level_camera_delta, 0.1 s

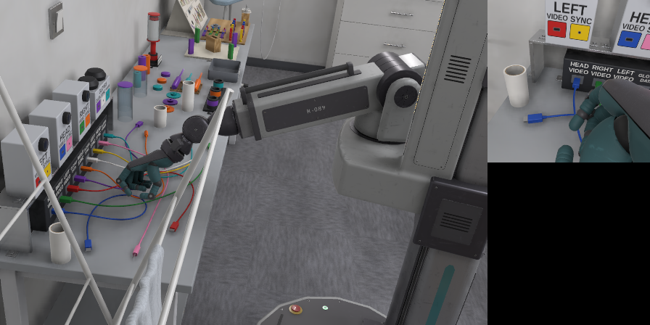R -189 768 1166, -12 85 -51, -97 1 25, 5, tips 17 30 104, 18 66 105, 6 36 87, -9 31 78, -19 32 70. Base. Camera 874, 5 48 88, 99 -10 0

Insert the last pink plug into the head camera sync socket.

R507504497502480501499t500501499i500500500m500500500r500500499l500500500 B500500500
